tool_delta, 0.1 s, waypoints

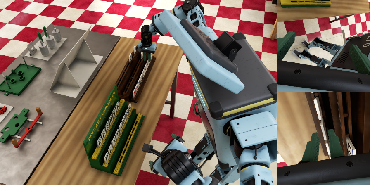R 5 1160 1381, 0 100 0, -95 0 31, 20. L 50 839 504, -14 71 69, 66 -46 60, 110. Base. Camera 1253, -3 73 68, 100 4 0

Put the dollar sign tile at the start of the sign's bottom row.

R502499522500501500500 L500500500500500499500 B500500500
